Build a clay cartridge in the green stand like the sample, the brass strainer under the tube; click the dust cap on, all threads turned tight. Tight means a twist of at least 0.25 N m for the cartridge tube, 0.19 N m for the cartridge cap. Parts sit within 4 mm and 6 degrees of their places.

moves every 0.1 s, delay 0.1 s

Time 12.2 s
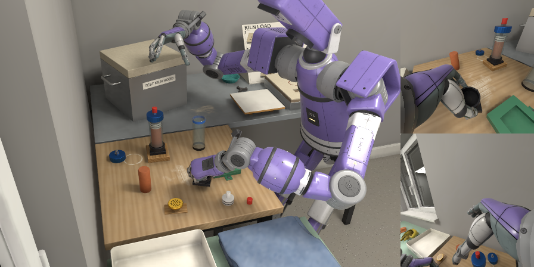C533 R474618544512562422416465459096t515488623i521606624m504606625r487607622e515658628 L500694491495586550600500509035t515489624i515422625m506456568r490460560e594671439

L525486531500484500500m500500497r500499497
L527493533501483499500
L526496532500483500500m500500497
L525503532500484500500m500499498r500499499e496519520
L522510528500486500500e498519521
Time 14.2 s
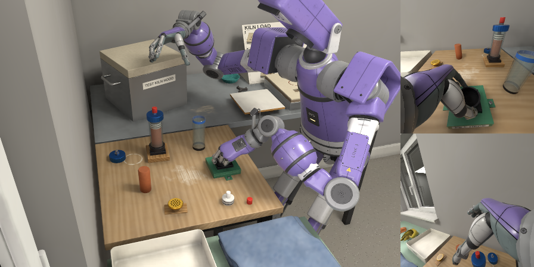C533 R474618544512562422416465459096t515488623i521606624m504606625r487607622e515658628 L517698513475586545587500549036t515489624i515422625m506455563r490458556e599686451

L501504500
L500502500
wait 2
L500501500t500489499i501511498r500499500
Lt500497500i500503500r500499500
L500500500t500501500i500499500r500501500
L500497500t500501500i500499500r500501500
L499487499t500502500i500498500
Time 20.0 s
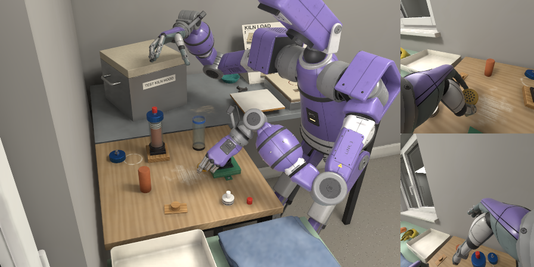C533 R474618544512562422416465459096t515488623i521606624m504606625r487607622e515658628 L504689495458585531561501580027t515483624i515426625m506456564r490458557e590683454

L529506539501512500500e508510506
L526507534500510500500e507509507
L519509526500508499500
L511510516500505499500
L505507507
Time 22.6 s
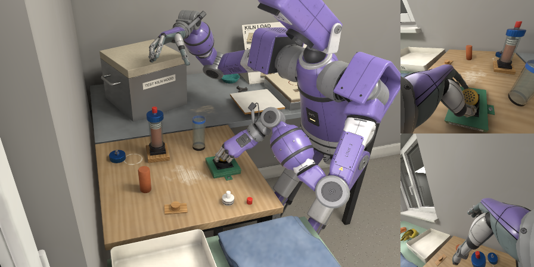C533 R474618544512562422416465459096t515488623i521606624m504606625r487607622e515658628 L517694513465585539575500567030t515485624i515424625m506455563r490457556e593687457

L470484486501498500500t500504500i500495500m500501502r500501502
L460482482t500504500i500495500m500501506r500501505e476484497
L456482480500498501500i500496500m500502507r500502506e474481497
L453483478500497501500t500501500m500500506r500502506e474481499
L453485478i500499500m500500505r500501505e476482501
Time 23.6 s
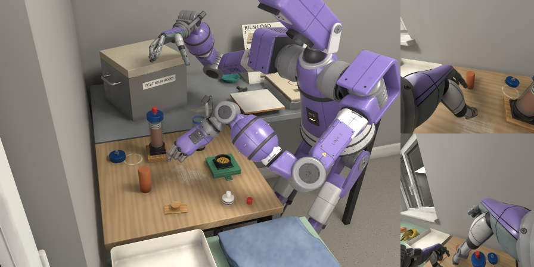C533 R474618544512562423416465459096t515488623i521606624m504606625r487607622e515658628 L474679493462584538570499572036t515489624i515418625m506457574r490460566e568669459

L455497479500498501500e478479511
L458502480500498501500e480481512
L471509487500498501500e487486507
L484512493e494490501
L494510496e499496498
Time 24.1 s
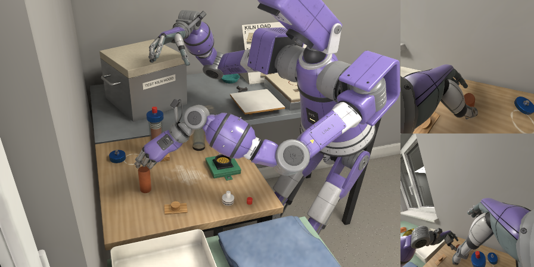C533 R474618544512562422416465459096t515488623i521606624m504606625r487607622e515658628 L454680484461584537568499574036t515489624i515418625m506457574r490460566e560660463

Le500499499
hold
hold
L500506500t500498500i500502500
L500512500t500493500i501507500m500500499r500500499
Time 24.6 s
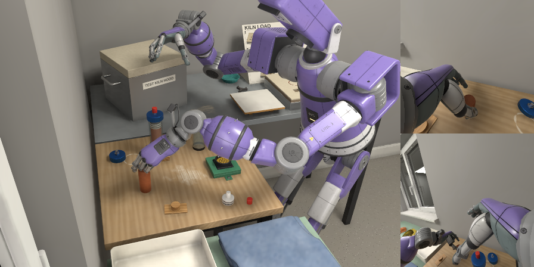C533 R474618544512562422416465459096t515488623i521606624m504606625r487607622e515658628 L453681484460584537567500574036t515489624i515418625m506457574r490460566e560660463

L500515500t500499500i500502500m500499500r500500501
L500514500t500493499i500506499m500500499r500500499
L500513500t500501500i500498500m500500501r500500501
L500512500i500497500
hold
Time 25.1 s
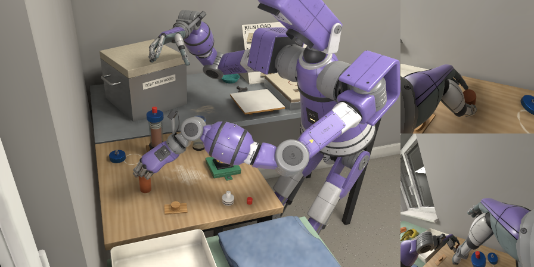C533 R474618544512562422416465459096t515488623i521606624m504606625r487607622e515658628 L453689484460584537567500574029t515484624i515423625m506457574r490460566e561663464

hold
L500500501m500500499
hold
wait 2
Lt500495500i500505500
hold
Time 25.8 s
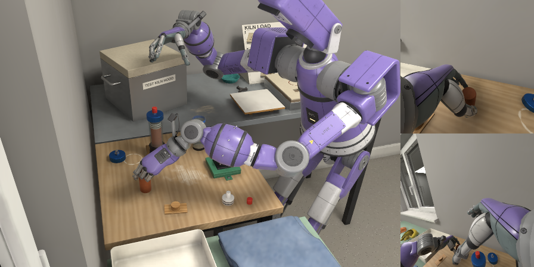C533 R474618544512562422416465459096t515488623i521606624m504606625r487607622e515658628 L453690484460584537567500574032t515486624i515420625m506457574r490460567e561663464

Lt500495500i500505500
Lt500496500i500504500
Lt500496500i500504500
Lt500496500i500504500
Lt500496500i500504500
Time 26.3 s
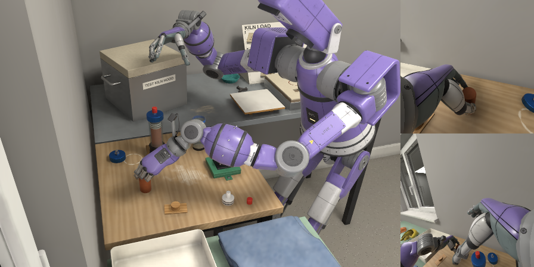C533 R474618544512562422416465459096t515488623i521606624m504606625r487607622e515658628 L453690484460584537567500574022t516478625i515427625m506457574r490460567e561663464

Lt500499500i500501500
Lt500495499i500505499m500500499r500500498
Lt500490498i501510498m500500497r500500497
L503495501t500489497i501511497m500500497r500500497
L508486503500501500500t501488497i502512497m500500497r500500497
L518478508500503500500i501512498m500500497r500500497
L530477513500505500500i501511498m500500497r500500497e514503481
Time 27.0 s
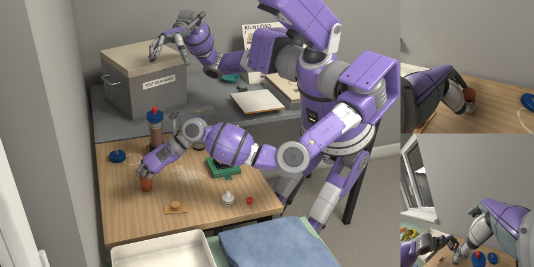C533 R474618544512562422416465459096t515488623i521606624m504606625r487607622e515658628 L455686485460584537568500573019t515477624i515429625m507457570r490460562e563663462

L541480518500507500500m500500497r500500497e520507478
L547484521500508500500e522509479
L549487523501508500500m500500497r500499497e523510482
L549489523501508499500
L550491523500509499500
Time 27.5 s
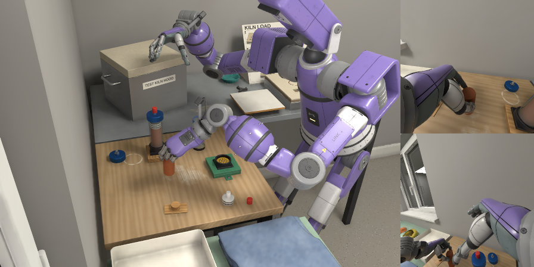C533 R474618544512562422416465459096t515488623i521606624m504606625r487607622e515658628 L477678495464583542576500565019t515476624i515429625m507456565r490459558e573668452

L550493523500509499500m500499498r500499499
L550495522500509499500e519507489
L549496522500509499500e518506490
L548498522500509500500m500499499r500499499e517507492
L545501521500508500500e516508495
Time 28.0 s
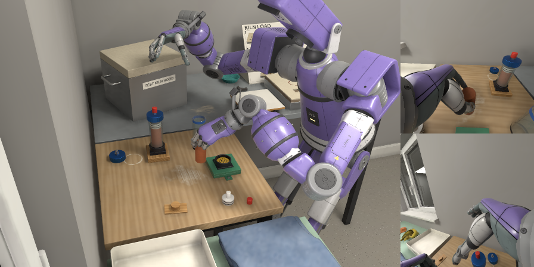C533 R474618544512562422416465459096t515488623i521606624m504606625r487607622e515658628 L503674506471584546585501552019t515476624i515429625m507455563r490458556e583672447

L537504518500507499500e514507497
L527507513501505499500e512507498
L515506507e508505499
hold
L501500500
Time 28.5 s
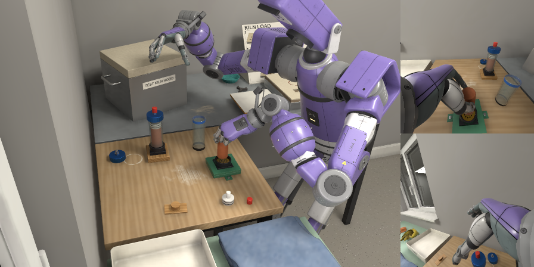C533 R474618544512562422416465459096t515488623i521606624m504606625r487607622e515658628 L518677513475584549589500545020t515476624i515429625m507455562r490457556e589675446

hold
L500500500
L500501501499501500500
L500504501
L500506501499500500500
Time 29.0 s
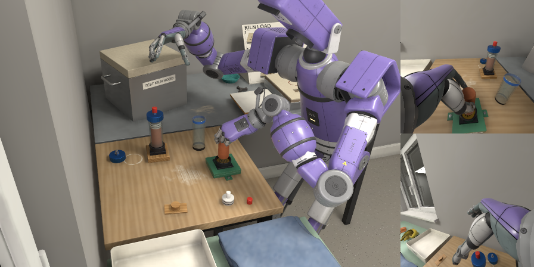C533 R474618544512562422416465459096t515488623i521606624m504606625r487607622e515658628 L518678513476584549589500545020t515476624i515429625m507455562r490457556e589676446

L500507501
L500507501
L500507500
L500507499
L500506499
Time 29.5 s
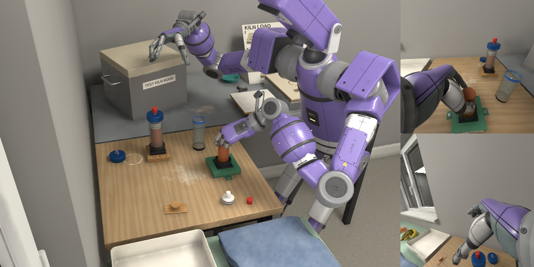C533 R474618544512562422416465459096t515488623i521606624m504606625r487607622e515658628 L518681513476584548589500545020t515476624i515429625m507455562r490457556e591678447

L500504500
hold
L500502500
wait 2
Lt501494499i501506499
L500501500t499500500i499500500
L500500500t500501500i500499500
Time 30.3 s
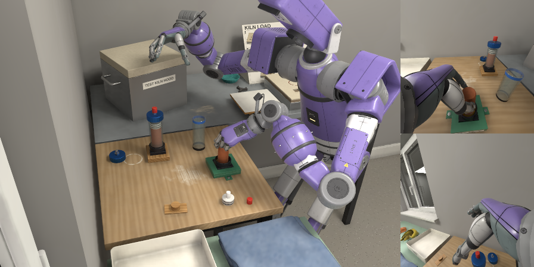C533 R474618544512562422416465459096t515488623i521606624m504606625r487607622e515658628 L518682513475584548589501545021t516477624i515429625m507455562r490457556e591678447

L500498500t500501500i500498500
L500489499t500502500i500498500
L500479497500498500500t500503500i500498500
L501473488499495500500t500506500i500495500m500501504r500501504
L501476476499491500500m500502507r500502506
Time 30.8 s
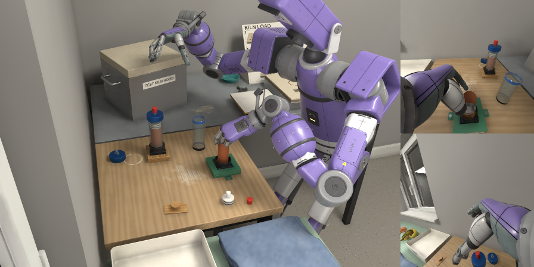C533 R474618544512562422416465459096t515488623i521606624m504606625r487607622e515658628 L518675511474584547588501548027t515481624i515424625m507455563r490458557e588675446

L502491464499487499500m500502507r500503507e510490486
L503507457499484498500m500500506r500501505e522496484
L504518455499484498500m500500505r500500504
L503522456498484498500
L503524456498484499500
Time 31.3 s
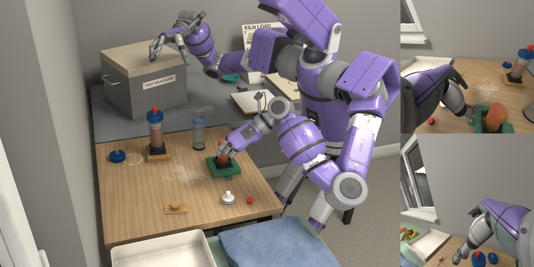C533 R474618544512562422416465459096t515488623i521606624m504606625r487607622e515658628 L519678490465586537572500569030t515484624i515422625m507457573r490460565e598674440

L502524458498484499500r500500501
L503525460499485499500
L502524466499487499500e521501496
L502520476499491499500
L501515486499494499500
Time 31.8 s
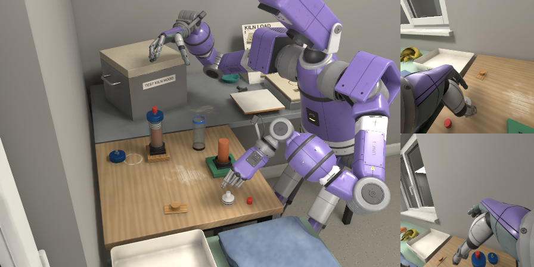C533 R474618544512562422416465459096t515488623i521606624m504606625r487607622e515658628 L520690471459587527554500584031t515485624i515422625m507457574r490460566e611675438

L500509493
hold
hold
hold
L500506500t499495500i500506500
L500513500t499490500i500511500
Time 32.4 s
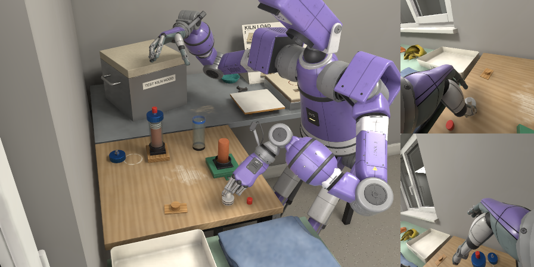C533 R474618544512562422416465459096t515488623i521606624m504606625r487607622e515658628 L520693469459588525552500585029t515484624i515423625m507457574r490460566e612676438

L501517500t500495500i501504500r500500499
L501515500t501500500i500501500r500501500
L500508500t500497500i500503500r500500501
L500503500t500498500r500500501
Lt500493499i501508499m500500498r500499498
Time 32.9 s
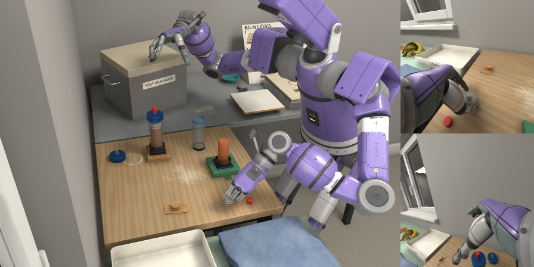C533 R474618544512562422416465459096t515488623i521606624m504606625r487607622e515658628 L520699469459588525552500585018t515476624i515431625m507457574r490460566e614678439

Lt500498500i500501500m500500501r500500499
Lt500497499i500503499m499500500
Lt500498500i500503500m500500501r500500501
Lt500497500
Lt500498501
Lt500497500i500503500
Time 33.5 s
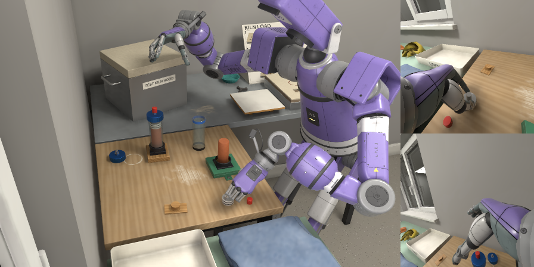C533 R474618544512562422416465459096t515488623i521606624m504606625r487607622e515658628 L520699469459588525552500585009t515471624i516437625m507457574r490460566e614678439

Lt500496500i500503500
Lt500496500i500504500
Lt500496500i500504500
Lt499496500i500504500
Lt500498499i500502499
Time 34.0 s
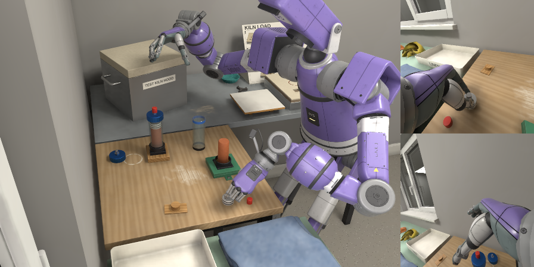C533 R474618544512562422416465459096t515488623i521606624m504606625r487607622e515658628 L520699469459588525552500585003t515467625i516441626m507457574r490459566e614678439

Lt500494498i501506498m500500499r500500499
Lt501490497i502510497m500500497r500500497
L500498500i502510497
L500488501t501489497i501510497m500500497r500500497
L499476503500501500500m500500497r500500497
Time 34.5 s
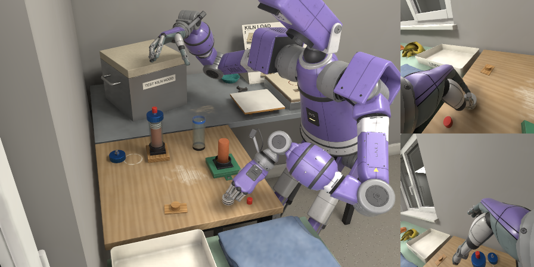C533 R474618544512562422416465459096t515488623i521606624m504606625r487607622e515658628 L520697469459588525552500585002t515466624i516442625m507457571r490459563e614678439

L499465508500503500500m500500497e482489493
L499459515500506500500i502511496m500500497r500500497e476486494
L498459526500510500500e471487498
L497462535500513500500t502489497m500500497r500499497e466489502
L497468542500515500500e464491506
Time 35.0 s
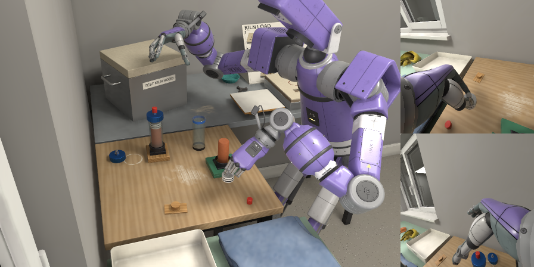C533 R474618544512562422416465459096t515488623i521606624m504606625r487607622e515658628 L519678480462587530563500578002t515466624i516442625m507457566r490459558e601672438

L497472545500517500500m500500497r500499498e463491509
L497474547500518500500
L497476548500518499500
L497482548501518500500m500499499r500499499
L497490544501517500500
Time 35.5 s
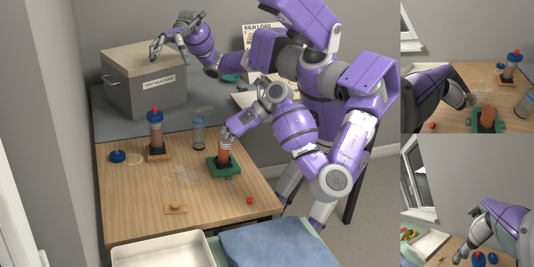C533 R474618544512562422416465459096t515488623i521606624m504606625r487607622e515658628 L518665504474588540584500555002t515466624i516442625m507456563r490458556e581667445

L498502531501512500500
L499510516500506500500
L500510505
L500504501
hold
